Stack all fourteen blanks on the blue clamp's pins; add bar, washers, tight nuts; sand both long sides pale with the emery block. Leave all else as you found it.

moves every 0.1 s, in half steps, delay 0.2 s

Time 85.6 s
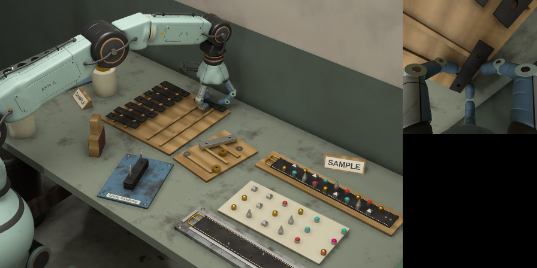C535 R514772683500600500559500581039t500472633i524514632m476514632e443698635

Rt500499500i499498499m501499499
Rt500502499i496497497m504497498
hold
R500502500t500504499i496497498m504497498
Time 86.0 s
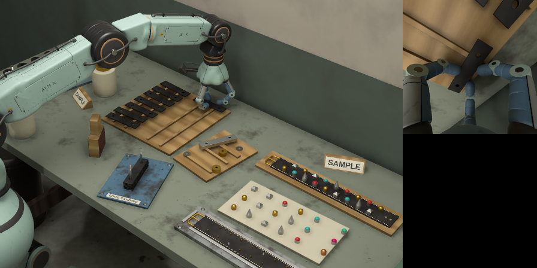C535 R515773683500600500559500581031t500474632i518511632m481512632e443699636

R500494500
R500484500m502497499
R497458496500502500500
R493434487500506500500t500506498i496497498m503496499
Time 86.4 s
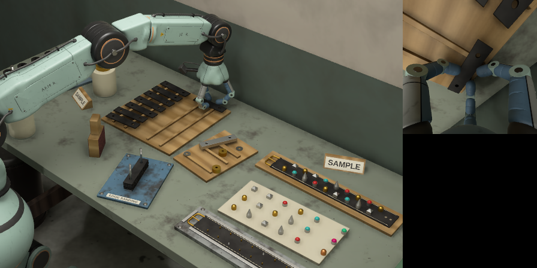C535 R515772683500600500559500581028t500475632i517511632m484511631e443699636

R479432459500516500500
R463446430500528500500
R453466410500536500500
R448480405500538500500
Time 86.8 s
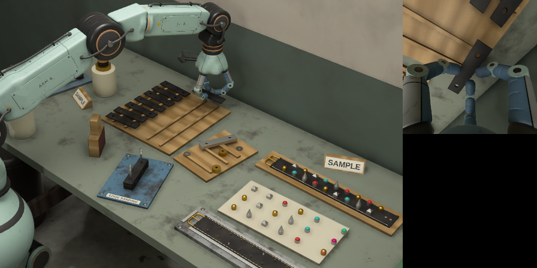C535 R512760677500600500566500575025t500475633i515510631m485510631e437682630

R449488402498538500500
R450490404498538500500
R448490405498538502500
R447488403498540502500
